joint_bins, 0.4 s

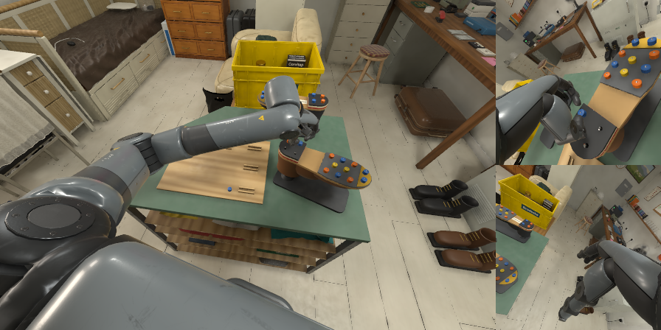R joints 61 91 -13 112 92 -99 38, 506 -335 1281, 0 0 -100, 100 0 0, 96, tips 17 -13 122, 29 106 123, 6 107 125, -18 107 121. L joints 46 41 -48 111 42 -72 34, 589 26 923, 1 1 -100, -84 54 0, 8, tips 17 -29 107, 25 -63 109, 6 -44 74, -13 -40 66. Torso joints 620. Base. Head 21 53. Camera 120 27 1367, 57 22 -79, 36 -93 0

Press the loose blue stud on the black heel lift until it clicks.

128 128 128 128 128 128 128 255 128 128 128 128 128 128 128 128 128 128 128 128 128 128 128 128 128 128 128 4 129 124 128 128 131 128 128 128 128 128 128 128 128 128 128 128 128 128
